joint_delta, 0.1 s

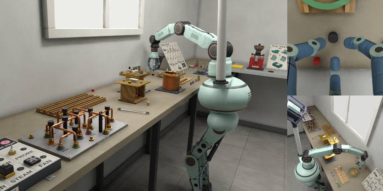R joints 26 60 49 3 66 -87, 598 -303 913, -1 1 -100, 50 86 0, 34, tips 0 -25 146, 22 12 147, -21 12 147. Torso joints 303. Base. Camera -351 1707 1306, 44 -85 -28, -88 -47 5

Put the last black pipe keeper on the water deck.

R503511486499499498500i500500500m500500500 B500500500
